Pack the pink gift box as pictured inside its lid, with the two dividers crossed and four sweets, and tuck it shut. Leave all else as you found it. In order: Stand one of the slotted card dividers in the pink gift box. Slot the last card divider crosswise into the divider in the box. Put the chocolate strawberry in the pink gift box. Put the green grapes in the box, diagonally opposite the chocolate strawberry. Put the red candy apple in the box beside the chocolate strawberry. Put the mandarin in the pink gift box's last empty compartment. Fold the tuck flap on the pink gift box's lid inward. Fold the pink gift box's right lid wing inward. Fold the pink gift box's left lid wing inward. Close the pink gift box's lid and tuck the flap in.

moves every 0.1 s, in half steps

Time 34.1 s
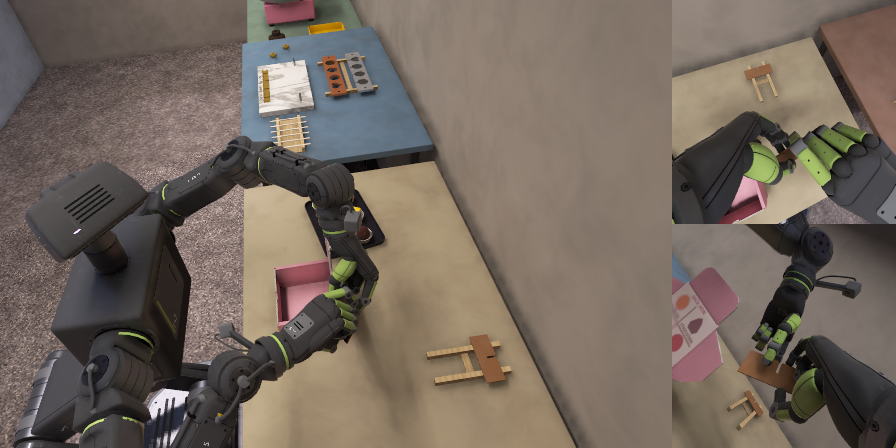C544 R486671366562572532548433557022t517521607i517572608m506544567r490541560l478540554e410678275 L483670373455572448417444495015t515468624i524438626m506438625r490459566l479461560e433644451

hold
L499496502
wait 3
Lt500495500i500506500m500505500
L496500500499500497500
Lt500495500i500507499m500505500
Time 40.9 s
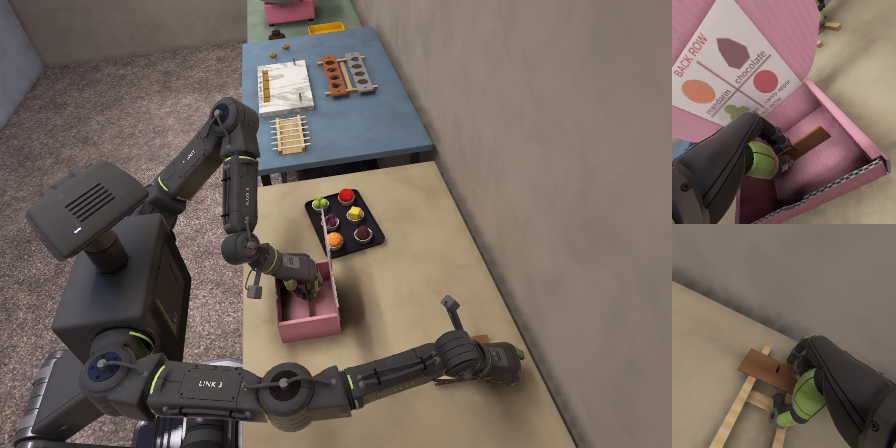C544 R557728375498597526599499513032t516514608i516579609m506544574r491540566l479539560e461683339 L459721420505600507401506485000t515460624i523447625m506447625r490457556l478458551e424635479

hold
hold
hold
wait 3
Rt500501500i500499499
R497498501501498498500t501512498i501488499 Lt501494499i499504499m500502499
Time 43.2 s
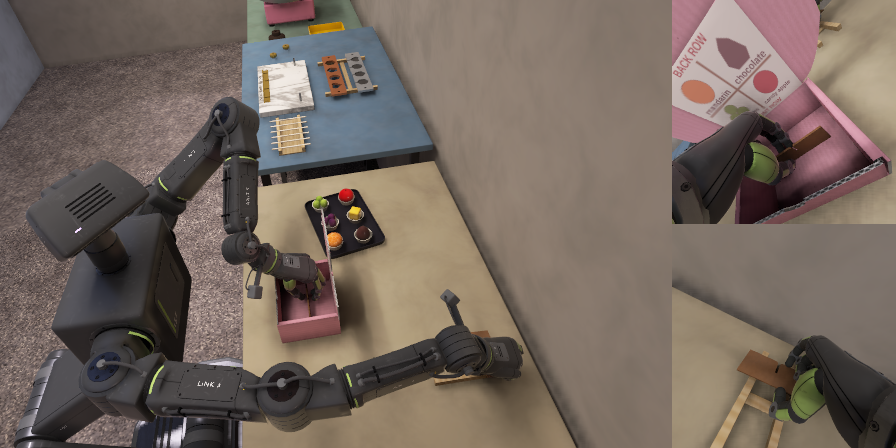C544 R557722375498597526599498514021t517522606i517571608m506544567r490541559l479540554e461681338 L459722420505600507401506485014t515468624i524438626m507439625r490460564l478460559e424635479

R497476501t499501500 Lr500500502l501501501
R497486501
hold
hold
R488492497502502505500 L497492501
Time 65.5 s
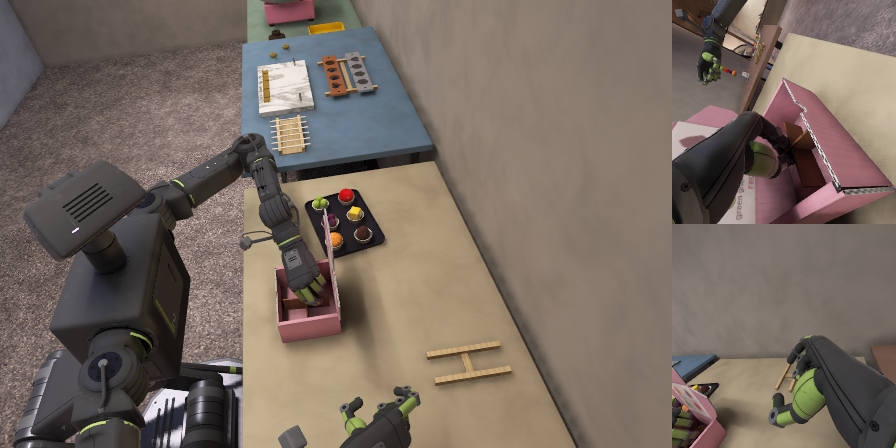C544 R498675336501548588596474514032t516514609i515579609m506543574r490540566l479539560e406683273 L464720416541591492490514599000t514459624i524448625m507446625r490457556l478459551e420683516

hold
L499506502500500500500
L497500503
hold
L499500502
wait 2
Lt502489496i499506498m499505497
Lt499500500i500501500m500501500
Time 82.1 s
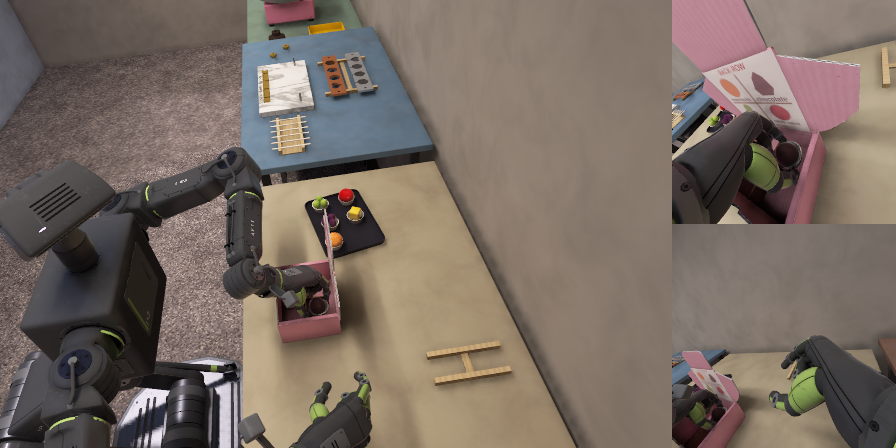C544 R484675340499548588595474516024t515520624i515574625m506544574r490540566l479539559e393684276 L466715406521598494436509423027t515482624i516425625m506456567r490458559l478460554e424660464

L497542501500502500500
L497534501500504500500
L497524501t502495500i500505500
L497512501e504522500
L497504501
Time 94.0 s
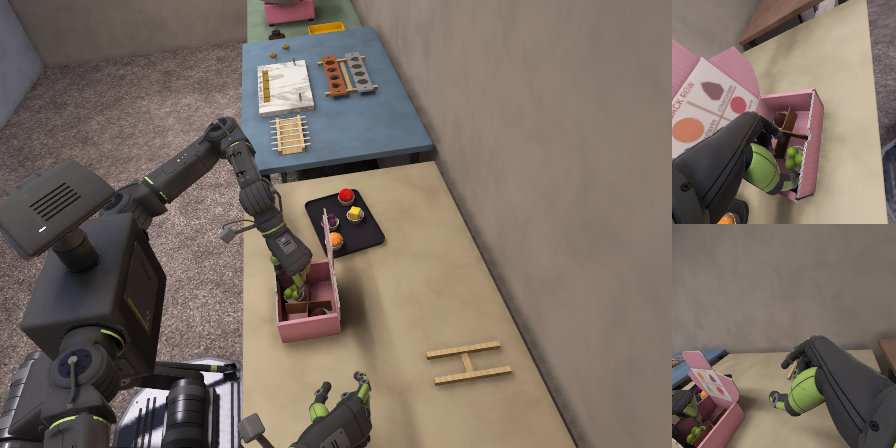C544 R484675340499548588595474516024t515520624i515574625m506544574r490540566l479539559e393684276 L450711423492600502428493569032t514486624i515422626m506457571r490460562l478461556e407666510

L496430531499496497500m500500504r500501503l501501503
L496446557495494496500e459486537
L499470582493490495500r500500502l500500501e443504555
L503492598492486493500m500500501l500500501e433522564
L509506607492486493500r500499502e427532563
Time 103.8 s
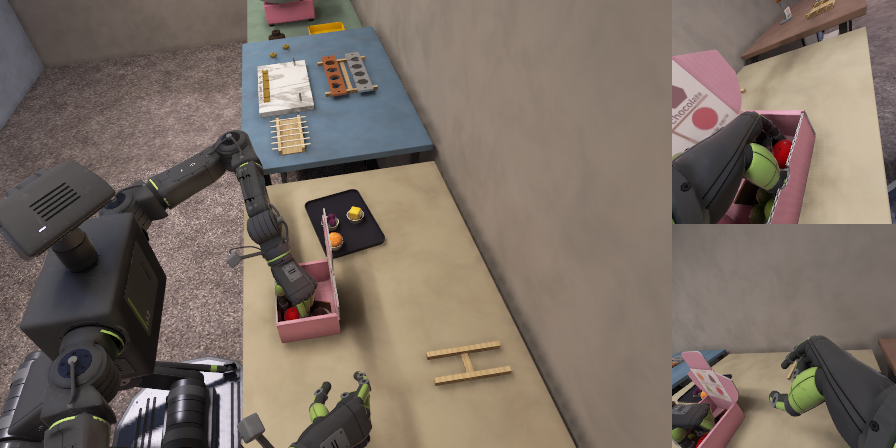C544 R484675340499548588595474516024t515520624i515574625m506544574r490540566l479539559e393684276 L452724406492598481428508569029t515483625i515424625m506456566r490458559l478459554e413673505

Lt500502500i500498500
hold
hold
L497498501t500501500
L497494501i500499500
L497482501502498501500
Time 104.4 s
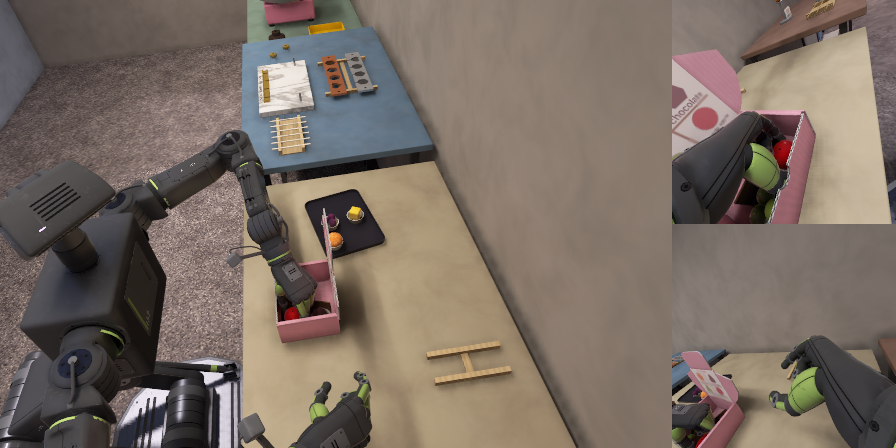C544 R484675340499548588595474516024t515520624i515574625m506544574r490540566l479539559e393684276 L452723406492598481428507569031t515485625i515422625m506456566r490458559l478459554e413673505

L498460499
L498440499500498500500
L499426502500498500500
L499422513501498496500
L497428533504502489500m500501504r500500502l500501502e476464516
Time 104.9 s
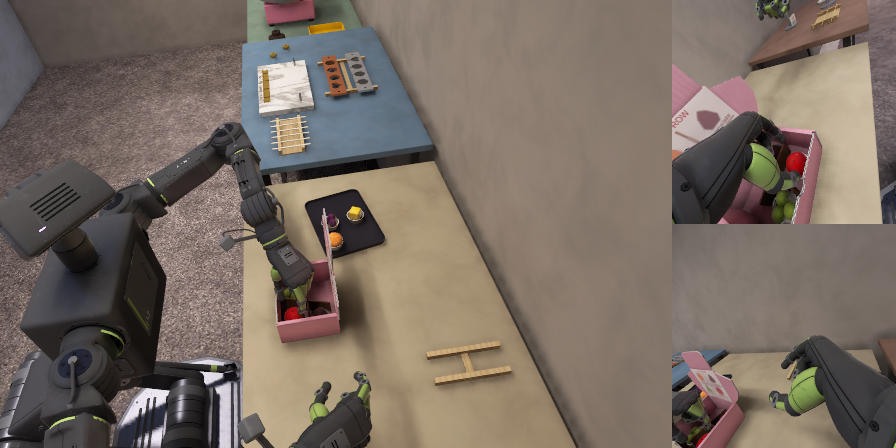C544 R484675340499548588595474516024t515520624i515574625m506544574r490540566l479539559e393684276 L452708407493598482426507567032t515485625i515421625m506456566r490458559l478459554e411666504

L494442558507506481500m500501505l500501504e461474538
L493464581510508476500m500500506e447490556
L495484597513510473500m500500504r500500502l501501503e439508566
L497496602514512471500l501501502e435520564
L500506601514514471500r500500502e431530563
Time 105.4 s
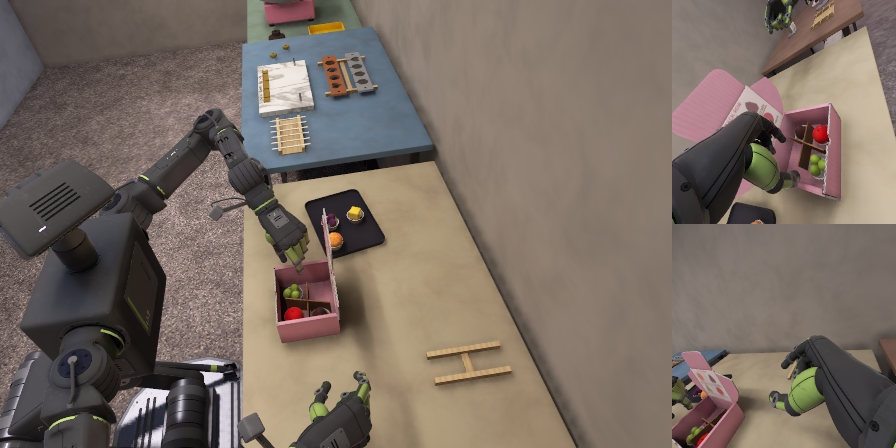C544 R484675340499548588595474516024t515520624i515574625m506544574r490540566l479539559e393684276 L452700429515599491435516574032t515485625i515421625m506456573r490458562l479461558e396665520

L505516599516516472500m500500501r500500502l500500501e432536557
L511526595515518474500e433536548
L521534593516518476500r500500502
L532538586517520479500r500501501
L545538576518520481500r500501501
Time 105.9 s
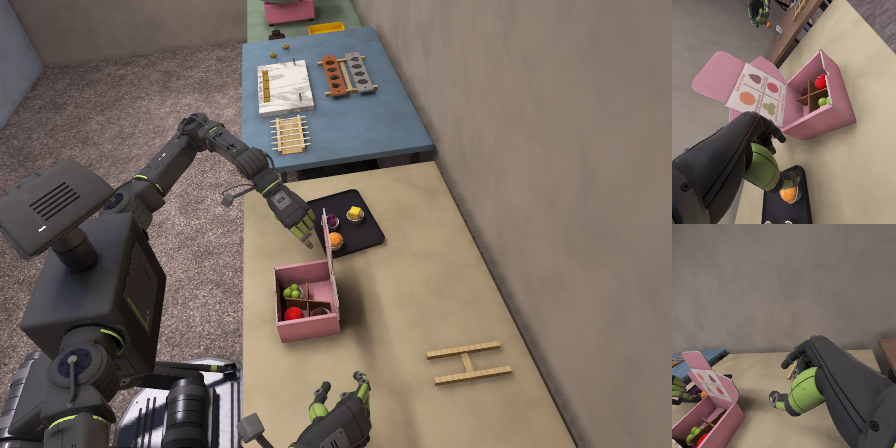C544 R484675340499548588595474516024t515520624i515574625m506544574r490540566l479539559e393684276 L458707454537593500453519586031t515485625i515421625m506457574r490459565l478461559e380675532

L556534564519518484500r500501501
L564526545517514490500
L556516527516508493500
L536506512510504496500
L516500504
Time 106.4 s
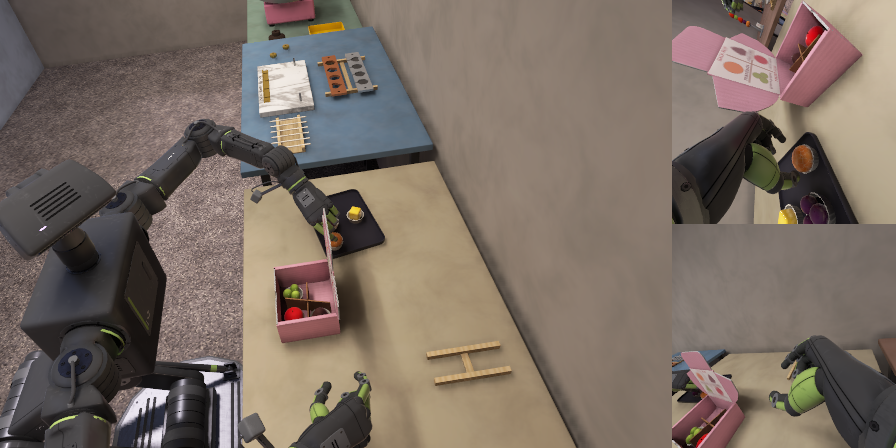C544 R484675340499548588595474516024t515520624i515574625m506544574r490540566l479539559e393684276 L473713465546588508464510593032t515485625i515421625m506457574r490460566l479461559e385678530

hold
L497498501500500500500
hold
hold
L497508501t500504500i500496500e497496501
L497522503
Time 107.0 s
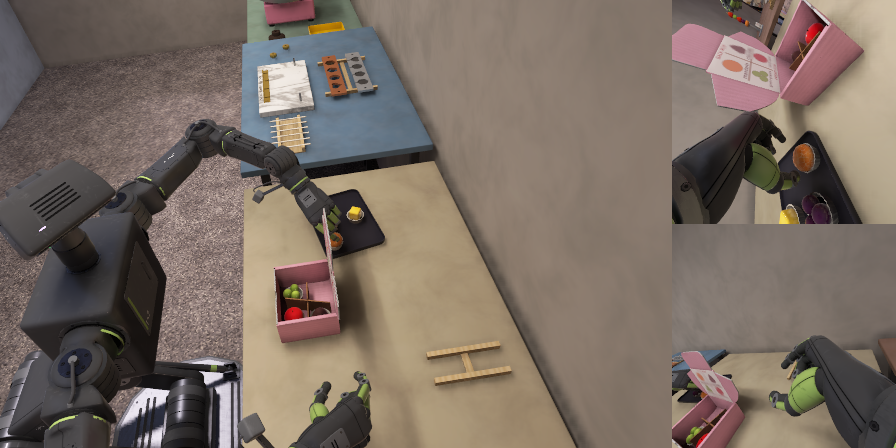C544 R484675340499548588595474516024t515520624i515574625m506544574r490540566l479539559e393684276 L473714465546588509464510593033t515486625i515420625m506457574r490460566l479461559e385678530

L498534506
L498540506
L499534504
L497522503
L497510501
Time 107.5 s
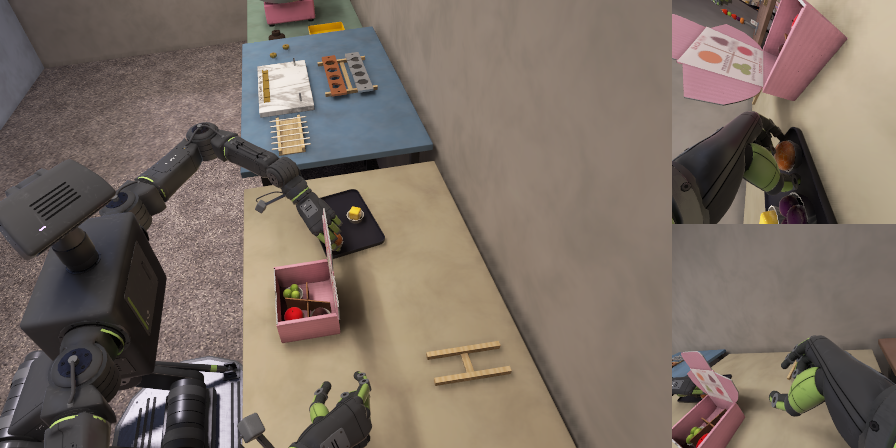C544 R484675340499548588595474516024t515520624i515574625m506544574r490540566l479539559e393684276 L473723466546588509464510593037t515489625i515418625m506457574r490460566l479461559e384681530

hold
hold
hold
L499498502t500494500i500505500
L499500504
L499500504499500497500i500505500
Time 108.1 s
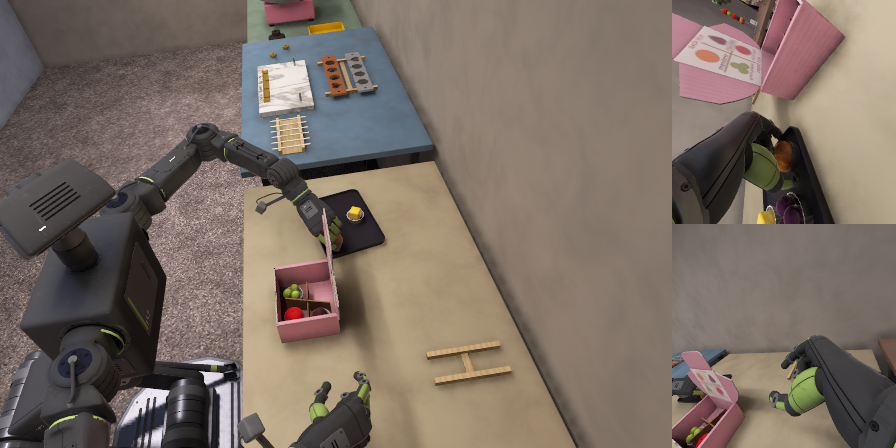C544 R484675340499548588595474516024t515520624i515574625m506544574r490540566l479539559e393684276 L473724466546588509464510593030t515484625i515422625m506457574r490460566l479461559e384681530

Lt501496500i500505500
Lt500496500i500505500
Lt501500500i500501500
Lt500496499i500505499m500500498r500500499l500500499
Lt500495499m500500497r500500497l501500497
Lt500493499i501506499m500500497
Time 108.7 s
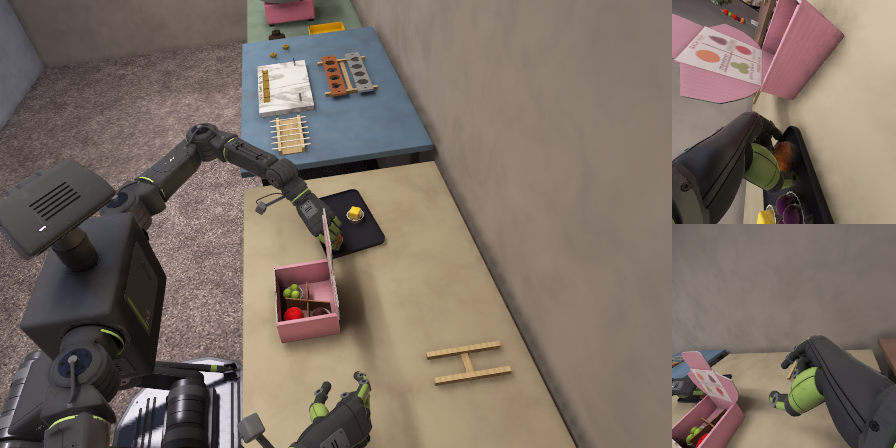C544 R484675340499548588595474516024t515520624i515574625m506544574r490540566l479539559e393684276 L473724466547588508464511593028t515483624i515425625m506456573r490460565l479461558e384682531

Lm500500497r500500497
L497496501m500500497r500500497l500499498
L497486501m500500497
L496472500500498500500m500500497r500499498l500499498
L481460493498494499500
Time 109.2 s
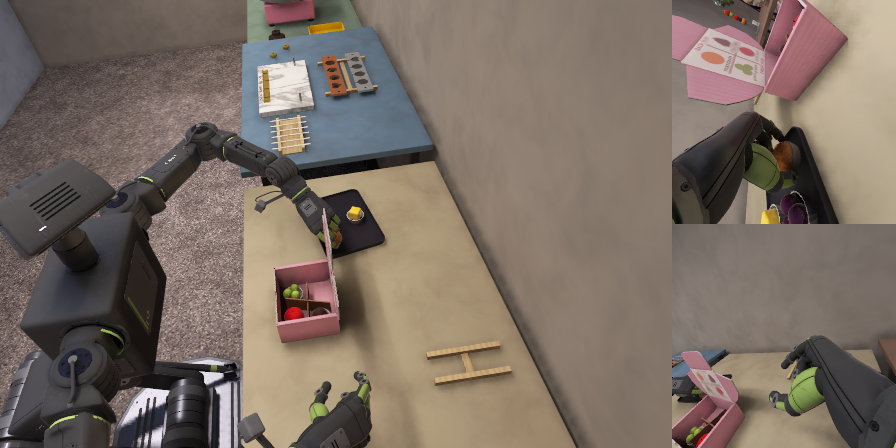C544 R484675340499548588595474516024t515520624i515574625m506544574r490540566l479539559e393684276 L473721466547588508463511592027t515483624i516425625m506456568r490459561l479460555e384681531

L462454482495490496500
L442454468493484491500r499499499
L427456456494480489500
L434450439495478491500e496472500
L454446427495478496500
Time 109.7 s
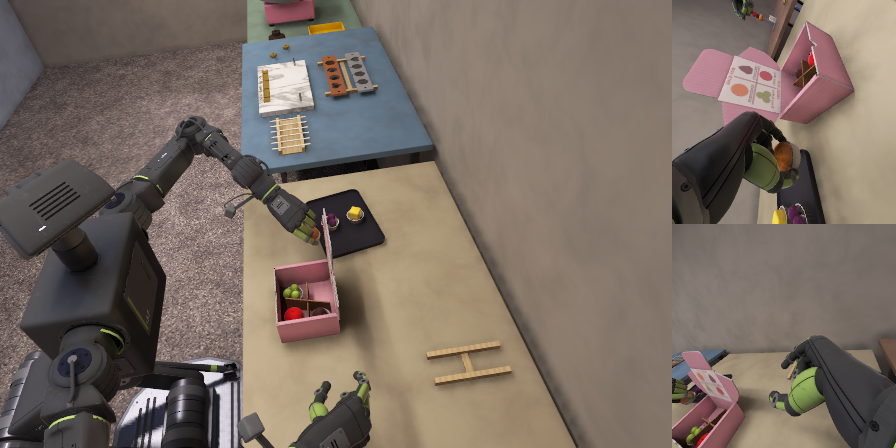C544 R483675341499548588595474516024t515520624i515574625m506544574r490540566l479539559e393684276 L458709456551585512451518585027t515483624i516425625m506456567r490458559l479460554e378676533

L483452413497478501500
L510462405500476506500
L530478404503478510500
L539492410504480510500e600458402
L536506428503484510500e576474414
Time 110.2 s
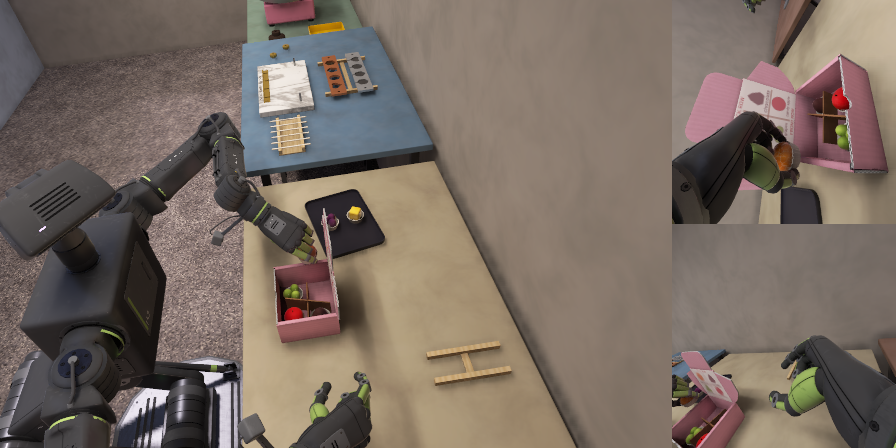C544 R484675340499548588595474516024t515520624i515574625m506544574r490540566l479539559e393684276 L461701432543587523434513574027t515483624i516425625m506456567r490458559l479460554e404664513

L527514448501490507500e550486434
L515514474501496503500e528498464
L506508491500498500500
hold
hold
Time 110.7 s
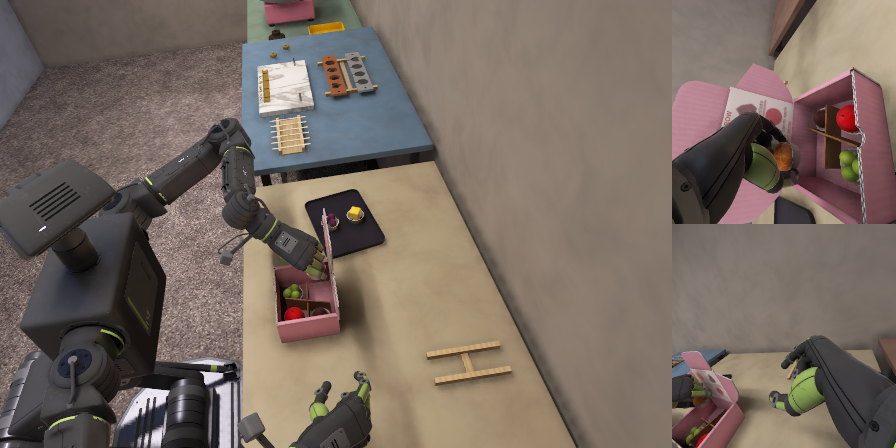C544 R484675340499548588595474516024t515520624i515574625m506544574r490540566l479539559e393683276 L465704424538589526429510570027t515483624i516425625m506456567r490458559l479460554e411663504

L497498501
hold
L497500501
L499510504
L498522506501502498500
L498536506501504498500
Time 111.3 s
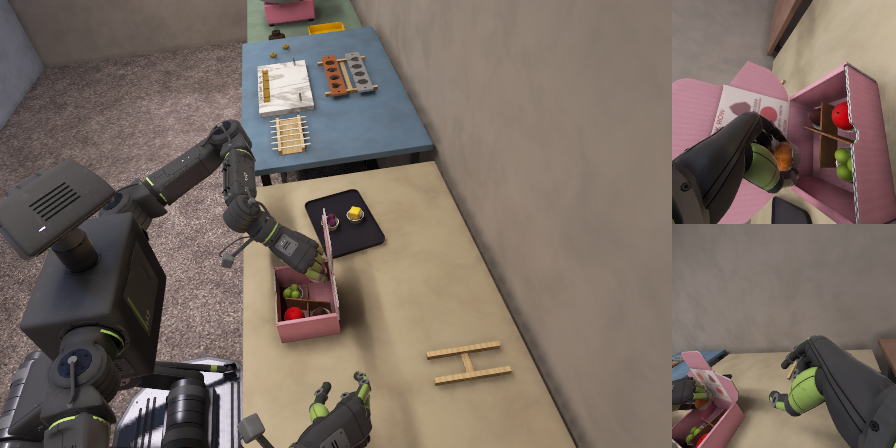C544 R484675340499548588595474516024t515520624i515574625m506544574r490540566l479539559e393684276 L465708425539588526430510571027t515483624i516425625m506456567r490458559l479460554e411665504

L499548504
L499554504
L497550503
L497544503
L497536503
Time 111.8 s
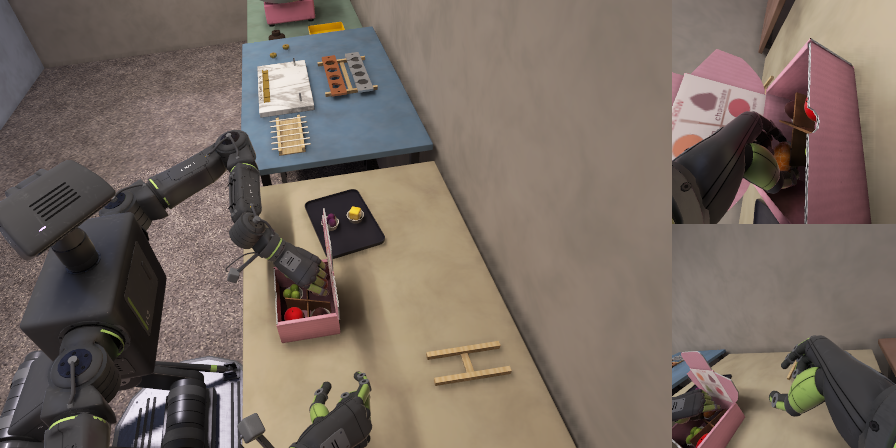C544 R484675340499548588595474516024t515520624i515574625m506544574r490540566l479539559e393684276 L465722425540588526431510571027t515483624i516425625m506456567r490458559l479460554e412673505

L497524501
L499514502e502498494
Le501496498
hold
hold
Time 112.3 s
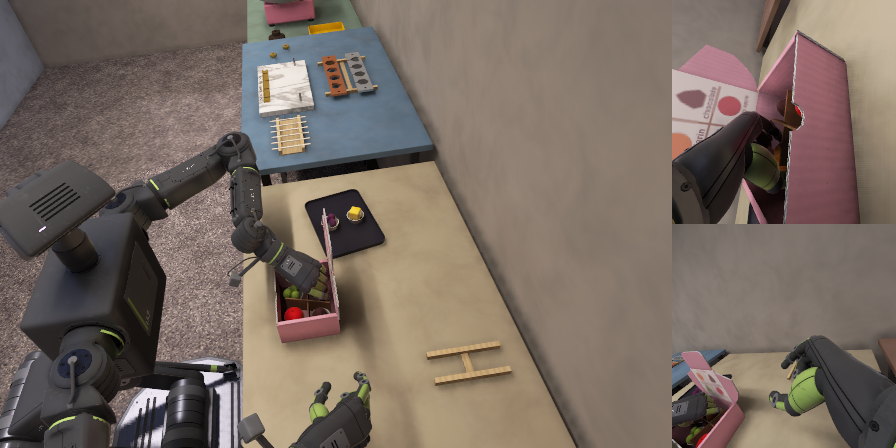C544 R484675340499548588595474516024t515520624i515574625m506544574r490540566l479539559e393684276 L465724425540588526431510571027t514482624i516425625m506456567r490458559l479460554e413675505

hold
Lt501497500i500503500
Lt500501500i500501500
Lt500502500i500498500
Lt500502500i500498500
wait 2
L497496501500498500500
L497492501t500501500
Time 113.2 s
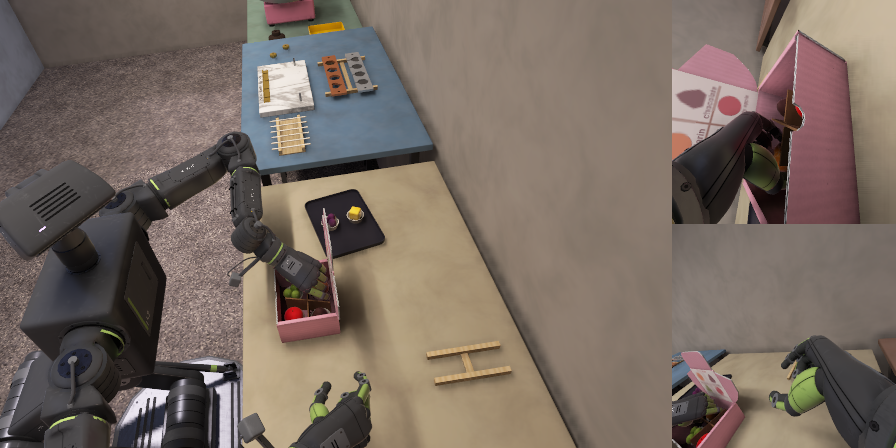C544 R484675340499548588595474516024t515520624i515574625m506544574r490540566l479539559e393684276 L465724425539588526430510571030t514485624i515422625m506456567r490458559l479460554e413675505

L498482499
L498468499
L497456497499502502500
L494450493500502504500m500500503r500500502l500500502
L492456488504506510500i500499500m500500505
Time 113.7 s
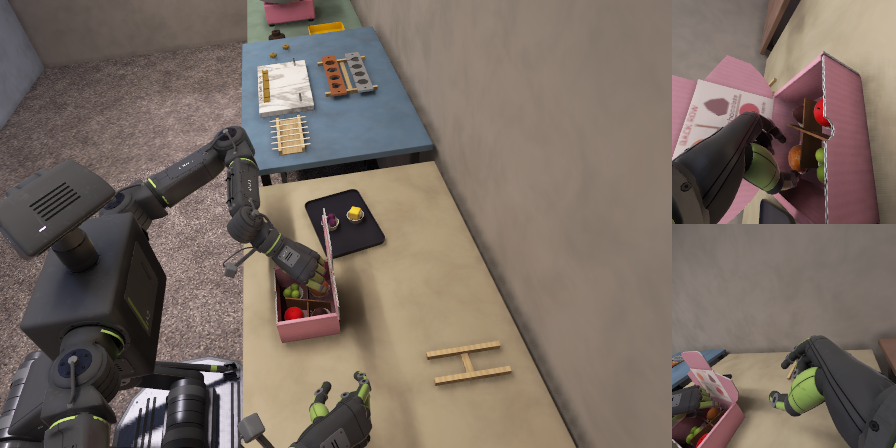C544 R484675340499548588595474516024t515520624i515574625m506544574r490540566l479539559e393684276 L465715424537589526431508572031t514485624i515422625m506457568r490458561l478460555e412670505

L490470481508510518500t501500500m500500506
L488482476510512523500r500500502l500500502
L484488474511512526500
L484494476510512523500m500500501r500500502l500500502
L485500479508510518500m500500501r500500502
